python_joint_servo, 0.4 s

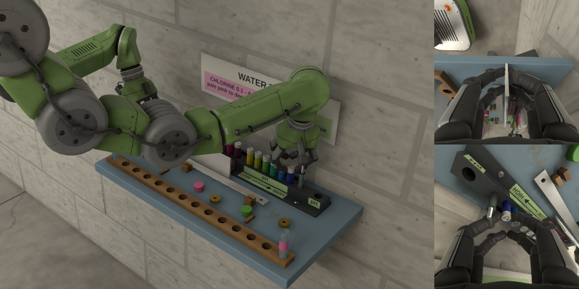R joints 20 24 26 49 163 110 -9, 643 -319 74, 25 25 -93, -71 71 0, 15, tips 19 -15 147, 18 15 147, -18 7 144, -18 -8 144. L joints -2 17 24 56 163 116 -35, 577 86 25, 0 -37 -93, 100 0 0, 0, tips 18 6 146, 18 -8 146, -18 -7 146, -18 6 146. Torso joints 791. Base. Camera -230 -861 770, 63 56 -54, 66 -75 1
right.servo_j([0.357, 0.427, 0.452, 0.862, 2.852, 1.925, -0.165])
right.gripper.move(0.015)
right.move_thumb(0.019, -0.015, 0.147)
right.move_index(0.018, 0.015, 0.147)
right.move_middle(-0.018, 0.007, 0.144)
right.move_ring(-0.018, -0.008, 0.144)
left.servo_j([-0.035, 0.294, 0.413, 0.974, 2.846, 2.032, -0.603])
left.gripper.move(0.000)
left.move_thumb(0.018, 0.006, 0.146)
left.move_index(0.018, -0.008, 0.146)
left.move_middle(-0.018, -0.007, 0.146)
left.move_ring(-0.018, 0.006, 0.146)
torso.move(0.791)
base.move(0.000, 0.000, 0.000)

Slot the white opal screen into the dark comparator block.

right.servo_j([0.304, 0.294, 0.551, 1.031, 2.788, 1.981, 0.089])
right.gripper.move(0.022)
right.move_thumb(0.019, -0.019, 0.147)
right.move_index(0.018, 0.019, 0.147)
right.move_middle(-0.018, 0.017, 0.146)
right.move_ring(-0.018, -0.017, 0.146)
left.servo_j([-0.033, 0.292, 0.414, 0.976, 2.848, 2.034, -0.605])
left.move_thumb(0.018, -0.013, 0.136)
left.move_index(0.018, 0.019, 0.131)
left.move_middle(-0.018, 0.020, 0.129)
left.move_ring(-0.018, -0.021, 0.128)
